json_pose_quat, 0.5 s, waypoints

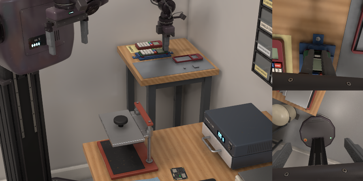R 306 -29 357, 0 0 -100, 0 -100 0, 110. L 22 740 32, 0 0 -100, 88 -47 0, 15. Base. Camera 1346 -782 880, -62 62 -47, 71 70 -1
{"right": {"position": [0.306, -0.029, 0.357], "rotation": [0.000, 1.000, -0.001, 0.000], "gripper": 0.110}, "left": {"position": [0.022, 0.740, 0.032], "rotation": [0.000, 0.858, 0.513, -0.001], "gripper": 0.015}, "base": [0.000, 0.000, 0.000]}

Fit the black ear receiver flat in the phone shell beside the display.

{"right": {"position": [0.306, -0.030, 0.357]}, "left": {"position": [0.021, 0.741, 0.030], "rotation": [0.000, 0.856, 0.517, -0.002], "gripper": 0.025}}
